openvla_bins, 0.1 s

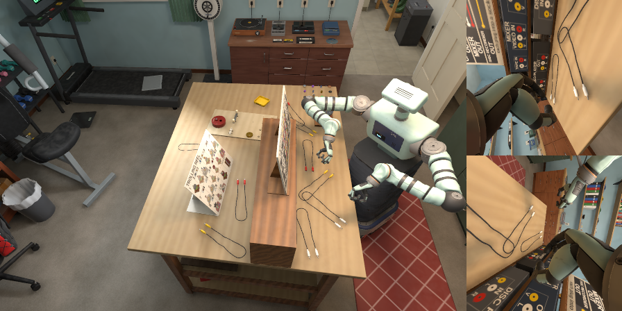R 483 29 1553, -59 68 44, 33 70 -63, 12, tips 14 21 90, 15 55 91, 5 37 62. L 629 237 1409, -8 98 18, 98 11 -16, 10, tips 14 -23 91, 15 -55 92, 5 -37 63. Base. Camera 1413, -6 -65 -76

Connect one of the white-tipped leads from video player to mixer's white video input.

128 128 128 128 128 128 0 128 127 129 128 130 129 128 128 128 126 133 130 129 120 117 32 128 128 128 128 128 128 128 128 128 128 128 128
